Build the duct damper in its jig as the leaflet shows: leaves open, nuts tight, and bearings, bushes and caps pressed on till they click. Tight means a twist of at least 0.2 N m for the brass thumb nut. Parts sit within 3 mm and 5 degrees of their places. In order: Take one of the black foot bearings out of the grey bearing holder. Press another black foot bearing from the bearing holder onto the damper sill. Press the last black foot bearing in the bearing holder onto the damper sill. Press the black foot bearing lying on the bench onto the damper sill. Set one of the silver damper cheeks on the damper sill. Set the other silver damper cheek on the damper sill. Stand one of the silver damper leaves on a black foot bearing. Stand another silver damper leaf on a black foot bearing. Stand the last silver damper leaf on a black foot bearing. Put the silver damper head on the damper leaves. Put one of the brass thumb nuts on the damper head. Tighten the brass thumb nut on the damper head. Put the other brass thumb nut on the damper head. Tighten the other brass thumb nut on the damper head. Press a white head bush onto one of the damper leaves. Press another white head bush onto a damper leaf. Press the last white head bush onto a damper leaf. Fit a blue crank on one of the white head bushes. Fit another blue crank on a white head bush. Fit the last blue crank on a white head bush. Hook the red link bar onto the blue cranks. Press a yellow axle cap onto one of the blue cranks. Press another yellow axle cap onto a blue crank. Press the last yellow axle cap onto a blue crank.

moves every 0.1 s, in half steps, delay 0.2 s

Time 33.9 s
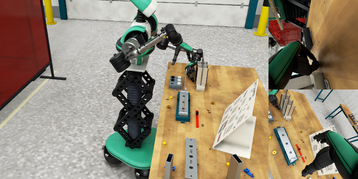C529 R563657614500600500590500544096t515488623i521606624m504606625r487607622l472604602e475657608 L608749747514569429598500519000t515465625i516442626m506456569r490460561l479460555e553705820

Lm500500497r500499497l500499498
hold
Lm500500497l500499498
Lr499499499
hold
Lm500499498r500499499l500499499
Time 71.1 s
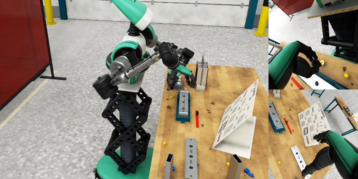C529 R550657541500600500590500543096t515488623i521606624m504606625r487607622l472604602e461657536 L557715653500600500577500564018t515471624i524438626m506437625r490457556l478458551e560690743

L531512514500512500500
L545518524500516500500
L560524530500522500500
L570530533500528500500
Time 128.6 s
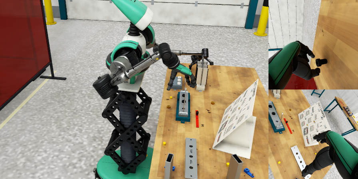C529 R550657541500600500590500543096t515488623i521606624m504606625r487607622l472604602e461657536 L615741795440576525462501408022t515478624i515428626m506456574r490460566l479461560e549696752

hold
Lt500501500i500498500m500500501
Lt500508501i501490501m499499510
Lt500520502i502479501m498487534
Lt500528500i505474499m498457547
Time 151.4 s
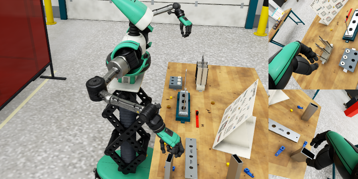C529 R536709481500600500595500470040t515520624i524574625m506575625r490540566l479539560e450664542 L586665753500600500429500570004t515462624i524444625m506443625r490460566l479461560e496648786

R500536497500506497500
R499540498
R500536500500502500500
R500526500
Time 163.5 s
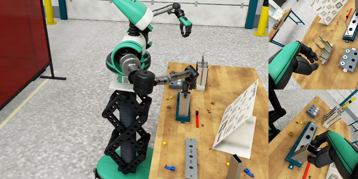C529 R573709611500600501516499599023t514527624i524565626m506566626r490543555l478542550e506651534 L586665753500600500429500570004t515462624i524444625m506443625r490460566l479461560e496649786

Rt500497500i500504500m500504500r500498504l500499503
Rt500497500
Rr500498507l501498506
Rr500500504l501499503
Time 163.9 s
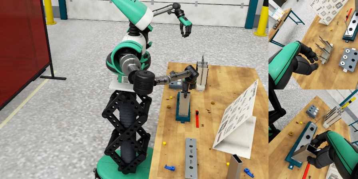C529 R573709611500600500516499599030t514524624i524569626m506570626r490542559l478541553e506651534 L586665753500600500429500570004t515462624i524444625m506443625r490460566l479461560e496649786

Rr500500504
Rt501500500l500500502
Rr500500502
R500498500r500500502
Rl500500502
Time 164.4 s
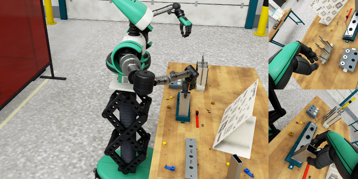C529 R573709611500600500516499599032t515524624i524570626m506570626r490541565l478540558e506651534 L586665753500600500429500570004t515462624i524444625m506443625r490460566l479461560e496649786

Rr500499501
Rl501500501
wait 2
R500492500l500499500
R500482500
R500466500
R500450500t500497500i500503500m500502500
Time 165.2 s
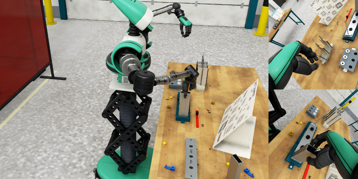C529 R573707611500600501516499599032t515524624i524570626m506570626r490540566l478539559e506650534 L586665753500600500429500570004t515462624i524444625m506443625r490460566l479461560e496649786

R500430500500504500500t500496500i500504500m500504500
R502416499500508500500e493474500 Le500500500
R504406495498514501500
R508404487498520501500
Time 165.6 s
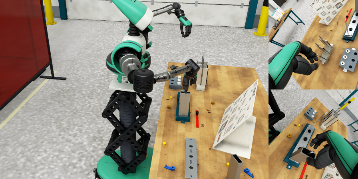C529 R573695611501600501518499598038t515521624i524573626m506573626r490540566l478539559e505647534 L586665753500600500429500570004t515462624i524444625m506443625r490460566l479461560e496649786

R514418469500522500500
R523438448500524500500
R535464424500524500500
R542484406500524500500
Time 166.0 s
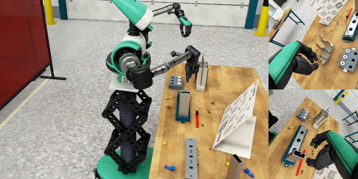C529 R575675604501600500534499594039t515520624i524574626m506574626r490540566l478539559e502643534 L586665753500600500429500570004t515462624i524444625m506443625r490460566l479461560e496649787

R546496395498524501500
R550498390498526501500e493496500
R551500389498526501500
R550500390499524498500
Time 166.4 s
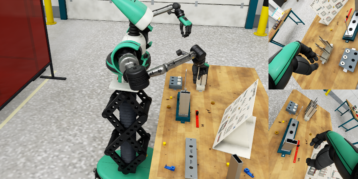C529 R584673586500600501548499588039t515520624i524574626m506574626r490540566l478539559e499644533 L586665753500600500429500570004t515462624i524444625m506443625r490460566l479461560e496649787

R550502390497524500500
R551502389497526500500
R551500389497526500500
R551500389499526498500
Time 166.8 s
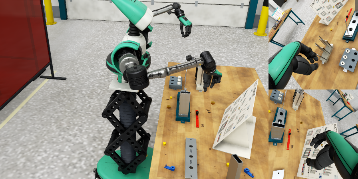C529 R595673562500600501564500577039t515520624i524574626m506574626r490540566l478539559e501644534 L586665753500600500429500570004t515462624i524444625m506443625r490460566l479461560e496649787

R551500389499524498500
R551502389497524500500e554486519
R549504393497526500500e562486523
R549510398497526500500e570488533
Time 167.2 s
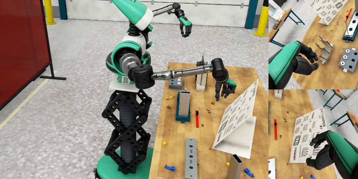C529 R605673538500600501577499564039t515520624i524574626m506574626r490540566l478539559e511643536 L586665753500600500429500570004t515462624i524444625m506443625r490460566l479461560e496649787

R541530414497524500500
R532552436497524500500
R518578461497526500500
R510596480497526500500
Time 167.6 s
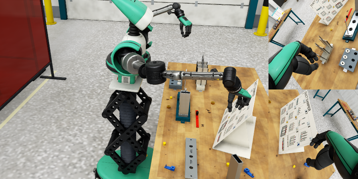C529 R615679517500600501589500546039t515520624i524574626m506574626r490540566l478539559e524643543 L586665753500600500429500570004t515462624i524444625m506443625r490460566l479461560e496649787

R502596493497522500500
R500584500497516500500
R500560503499512498500
R501536502499508498500
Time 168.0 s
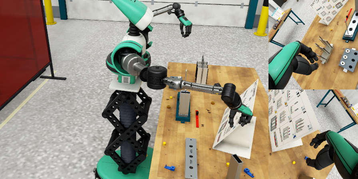C529 R616697514499600501595501533039t515520624i524574626m506574626r490540566l478539559e520650540 L586665753500600500429500570004t515462624i524444625m506443625r490460566l479461560e496649787

R501516502
hold
hold
hold
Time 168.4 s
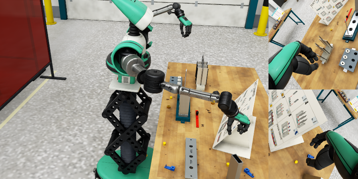C529 R617703514500600500596500528039t515520624i524574626m506574626r490540566l478539559e518652539 L586665753500600500429500570004t515462624i524444625m506443625r490460566l479461560e496649787

B500497500
B500488501
B499476502
B499466502
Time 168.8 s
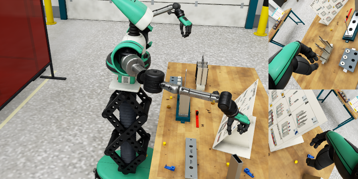C529 R617703513500600499596500528039t515520624i524574626m506574626r490540566l478539559e518652537 L586665752500600499429501570004t515462624i524444625m506443625r490460566l479461560e496649784

B499458502
B499454503
B499454504
B499458503
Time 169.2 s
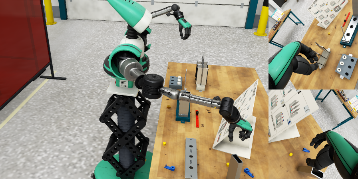C529 R614703496500600500596500529039t515520624i524574626m506574626r490540566l478539559e515652520 L582665735500600500428500570004t515462624i524444625m506443625r490460566l479461560e491649768

B499465502
B500476502
B500488501
hold
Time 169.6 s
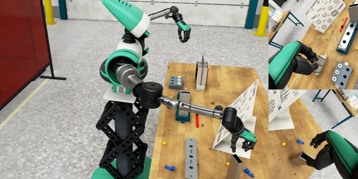C529 R612704482500600500595500530039t515520624i524574626m506574626r490540566l478539559e514652506 L578664720500600500428500569004t515462624i524444625m506443625r490460566l479461560e488649753

hold
hold
hold
hold
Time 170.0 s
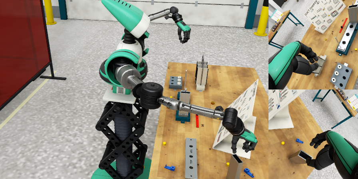C529 R613703483500600500595500530039t515520624i524574626m506574626r490540566l478539559e514652505 L578665721500600500428500569004t515462624i524444625m506443625r490460566l479461560e488649753

hold
hold
hold
hold
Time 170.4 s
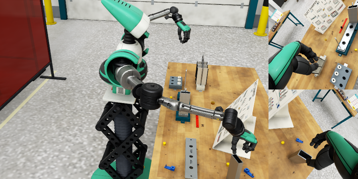C529 R612703481500600500595500530039t515520624i524574626m506574626r490540566l478539559e514652505 L578665720500600500428500569004t515462624i524444625m506443625r490460566l479461560e488649753

R500504500
R499512498
R499520498
R497522500
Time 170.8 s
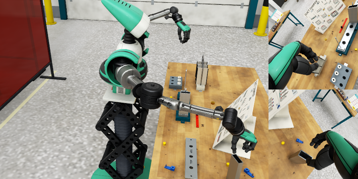C529 R612704482500600500595500530039t515520624i524574626m506574626r490540566l478539559e514652505 L578665720500600500428500569004t515462624i524444625m506443625r490460566l479461560e488649753

R498522501
R500516500
R500510500
hold
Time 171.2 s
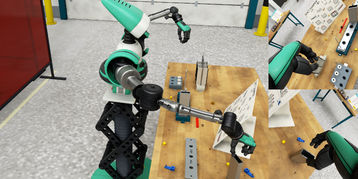C529 R612709482500600500595500530039t515520624i524574626m506574626r490540566l478539559e514654505 L578665720500600500428500569004t515462624i524444625m506443625r490460566l479461560e488649753

hold
hold
R499502498500502500500
R495506496500506497500
R494518495500506497500
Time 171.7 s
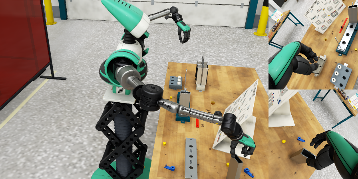C529 R612710482500600500596500529039t515520624i524574626m506574626r490540566l478539559e514654505 L578665720500600500428500569004t515462624i524444625m506443625r490460566l479461560e488649753

R492530493500506497500
R496536495
R499532498
R501522502
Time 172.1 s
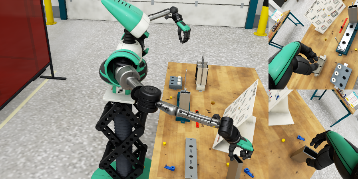C529 R611715481502600500597498525039t515520624i524574626m506574626r490540566l478539559e511656504 L578665720500600500428500569004t515462624i524444625m506443625r490460566l479461560e488649753

R501512502
R498506501
hold
hold
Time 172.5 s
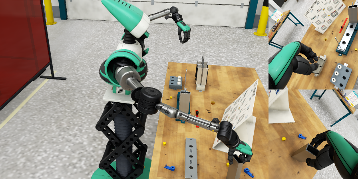C529 R611719481502600500597498525039t515520624i524574626m506574626r490540566l478539559e512658505 L578665720500600500428500569004t515462624i524444625m506443625r490460566l479461560e488649753

Rt500504500i500496500m500497500
Rt500506500i500494500m500494500
Ri500494500
Rt500504500i500494500m500494500
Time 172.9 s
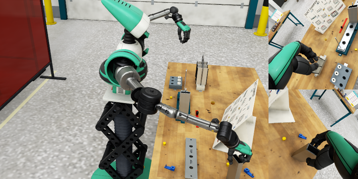C529 R611719481502600500597498525031t515524624i524569626m506570626r490540566l478539559e512658504 L578665720500600500428500569004t515462624i524444625m506443625r490460566l479461560e488649753

Rt500504500i500494500m500494500
Rt500504500i500494500m500494500
Rt500504500i499493500m500494500
Rt500501499i499498499m500499499
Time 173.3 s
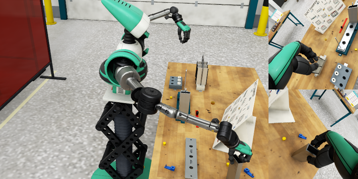C529 R611719481502600500597498525022t515527625i524564626m506564626r490540566l478539559e512658504 L578665720500600500428500569004t515462624i524444625m506443625r490460566l479461560e488649753

Rt500508498i499496498m500497498r500500499l501500499
Rt501514496i499494497m500496497r500500497l501500497
Rt501517496i499492498m500494498
Rm500494498r500500497l501500497
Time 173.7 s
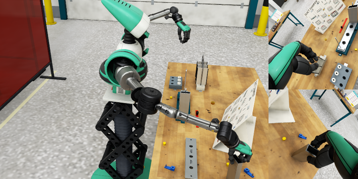C529 R611719481502600500597498525020t515527624i524562625m506563625r490540565l479539558e512658504 L578665720500600500428500569004t515462624i524444625m506443625r490460566l479461560e488649753

Rr500500497
Rt502514496m500493497l501501498
Rr500500497l500500498
hold
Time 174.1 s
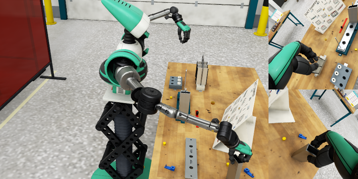C529 R611719481502600500597498525019t515529624i524563626m507563625r490540560l479539554e512658505 L578665720500600500428500569004t515462624i524444625m506443625r490460566l479461560e488649753

R500498500m499493497r500501497l500500498
hold
hold
Rr500501499l500501499
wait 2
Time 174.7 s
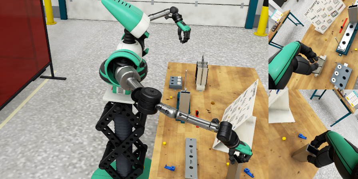C529 R611719481502600500597498525019t515528624i524563626m506563625r490541557l478540552e512658505 L578665720500600500428500569004t515462624i524444625m506443625r490460566l479461560e488649753

R500490500r500501499l500501499
R500482500
R499468506
R498454514500498500500r499501499l500501500
R494438529500494500500
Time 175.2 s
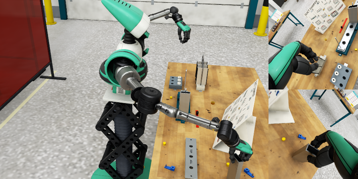C529 R611716481502600500597498525019t515528624i524563626m506563625r490542556l478541551e511656504 L578665720500600500428500569004t515462624i524444625m506443625r490460566l479461560e488649753

R492432549500490500500e476470488
R490430570500488500500e469468488
R489430586498484501500
R488430594500482503500
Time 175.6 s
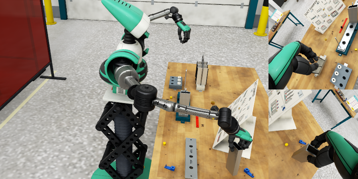C529 R610702491502600500595498532019t515528624i524563626m506563625r490543556l478542551e505651502 L578665720500600500428500569004t515462624i524444625m506443625r490460566l479461560e488649753

R488430597501482502500
R488430597501482502500
R488430597501482502500
R488430597501482502500e504476505
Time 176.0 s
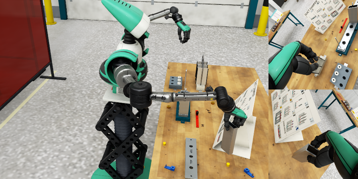C529 R607687511501600499590499544019t515528624i524563626m506563625r490543556l478542551e502647501 L578665720500600500428500569004t515462624i524444625m506443625r490460566l479461560e488649753

R489430598501482502500
R488430597500482500500
R488432597500480500500
R488432597501480502500
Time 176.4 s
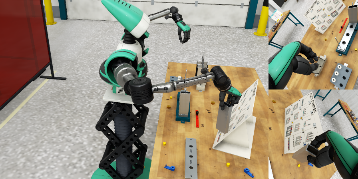C529 R604673532501600499583500555019t515528624i524563626m506563625r490543556l478542551e504642502 L578665720500600500428500569004t515462624i524444625m506443625r490460566l479461560e488649753

R489434598501482502500e528470517
R486442601501482502500e530466520
R485450604500482500500
R486464608500482500500
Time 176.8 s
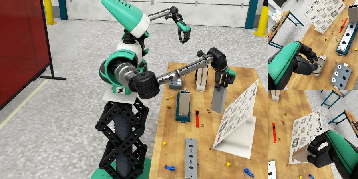C529 R600658556500600499573500568019t515528624i524563626m506563625r490543556l478542551e510636505 L578665720500600500428500569004t515462624i524444625m506443625r490460566l479461560e488649753

R486478611500482500500
R485490614501482502500e540480530
R485496616503482500500e541478534
R483498618502482499500e544480539
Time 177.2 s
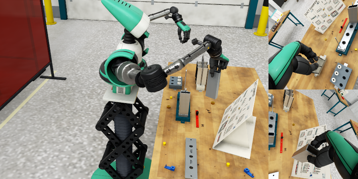C529 R597654581500600499564501577019t515528624i524563626m506563625r490543556l478542551e518632511 L578665720500600500428500569004t515462624i524444625m506443625r490460566l479461560e488649753

R483498618500482500500e546478545
R485498616500482500500
R485498616500482500500
R485498616502482499500
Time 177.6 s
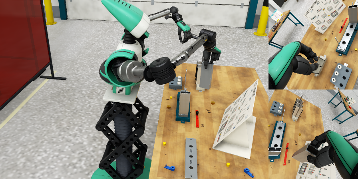C529 R594654603500600499554501584019t515528624i524563626m506563625r490543556l478542551e528627521 L578665720500600500428500569004t515462624i524444625m506443625r490460566l479461560e488649753

R485496616502482499500e546484568
R483498618500482500500e542480576
R483498618500482500500i499491497m500494498e541486582
R485498619502482499500e538490587
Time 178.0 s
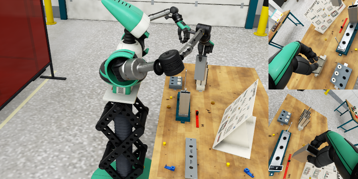C529 R590654628500600498542501591019t515528624i524563626m506563625r490543556l478542551e538624536 L578665720500600500428500569004t515462624i524444625m506443625r490460566l479461560e488649753

R485498616502482499500e533492590
R485498616502482499500e528494597
R484498615502482499500e523500600
R485504606500482500500e516506598
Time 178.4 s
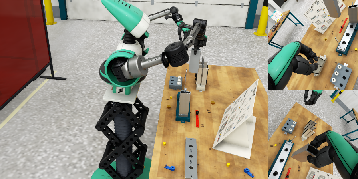C529 R587654654500600498529502596019t515528624i525562626m507563625r490543556l478542551e545622556 L578665720500600500428500569004t515462624i524444625m506443625r490460566l479461560e488649753

R487510595500484500500e509510588
R490516573502488499500
R493520550502492499500
R498520524
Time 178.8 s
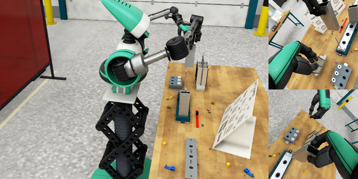C529 R583657674500600498518502598019t515528624i525562626m507563625r490543556l478542551e548624575 L578665721500600500428500569004t515462624i524444625m506443625r490460566l479461560e488649753

R500516507
R500508500
hold
hold
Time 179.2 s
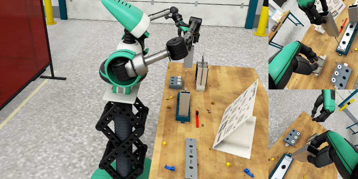C529 R583661678500600498516502599019t515528624i525562626m507563625r490543556l478542551e548626578 L578665720500600500428500569004t515462624i524444625m506443625r490460566l479461560e488649753

hold
hold
R500498497
R499500496
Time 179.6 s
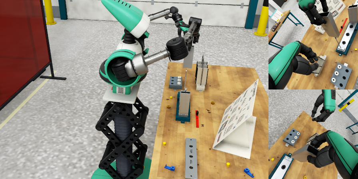C529 R583661678500600498516502599019t515528624i525562626m507563625r490543556l478542551e548626578 L578665720500600500428500569004t515462624i524444625m506443625r490460566l479461560e488649753

hold
hold
hold
R497500502
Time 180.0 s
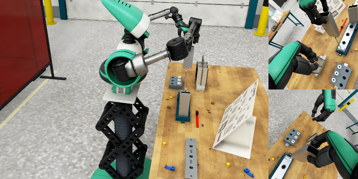C529 R583661677500600498516502599019t515528624i525562626m507563625r490543556l478542551e549626577 L578665720500600500428500569004t515462624i524444625m506443625r490460566l479461560e488649753

R495502504502502499500
R494508505503504498500
R492514506503504498500
R492526506
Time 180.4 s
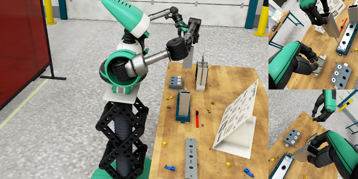C529 R582662678501600500518500598019t515528624i525562626m507563625r490543556l478542551e549626577 L578665720500600500428500569004t515462624i524444625m506443625r490460566l479461560e488649753

R495540504e502508493
R498556501
R500566500
R500574500
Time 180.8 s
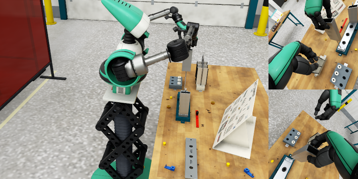C529 R581670679501600500519500598019t515528624i525562626m507563625r490543556l478542551e550628576 L578665720500600500428500569004t515462624i524444625m506443625r490460566l479461560e488649753

R500576500e514548495
R497578500e514554495
R497576500e512562493 Le500500500
R498572501e509566496
